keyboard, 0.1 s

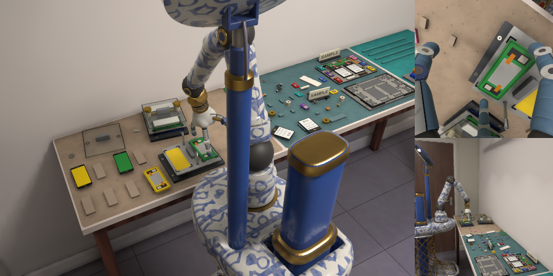R -25 970 1155, 20 98 8, -87 21 -44, 139, tips 0 -78 147, 67 39 147, -66 38 147. Base. Camera 1046, -2 64 77, 100 4 0

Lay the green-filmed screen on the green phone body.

> a10 r19 s1 j1 x19 thumb 0 2 0 index -2 -1 0 middle 4 -1 0
